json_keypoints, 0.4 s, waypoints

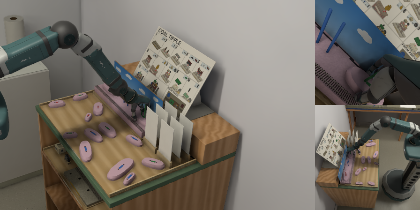R 740 95 68, 11 -1 -99, 98 15 11, 36, tips 15 10 124, 16 77 126, 6 45 63. Camera -8 -1338 1161, 42 73 -54, 89 -46 7
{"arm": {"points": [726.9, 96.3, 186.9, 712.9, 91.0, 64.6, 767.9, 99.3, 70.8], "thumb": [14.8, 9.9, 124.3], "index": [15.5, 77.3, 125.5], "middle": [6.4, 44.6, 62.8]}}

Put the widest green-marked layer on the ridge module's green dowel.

{"arm": {"points": [722.5, 95.9, 250.5, 704.3, 90.7, 127.4, 770.0, 100.2, 135.4], "thumb": [14.1, 4.0, 124.3], "index": [15.4, 87.2, 125.1], "middle": [6.4, 43.6, 67.3]}}
